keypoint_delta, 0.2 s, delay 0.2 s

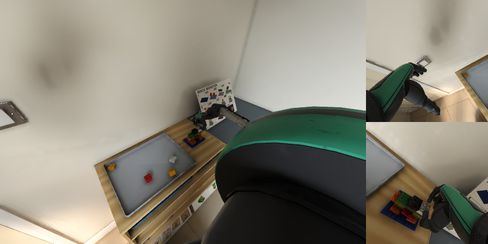R 112 552 655, -1 100 1, -67 -1 75, 14, tips 18 27 107, 18 67 108, 7 45 63, -10 43 56, -22 42 51. L -394 124 203, -1 100 0, 71 1 -70, 96, tips 15 12 123, 21 -106 124, 4 -106 125, -13 -107 122, -28 -104 102. Base. Head -45 37. Camera 645, 1 61 79, 100 -2 0

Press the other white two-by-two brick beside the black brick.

R453485444500499504501500492t500500500i500499500m500499509r500497505l501497506 L500500500 B500500500
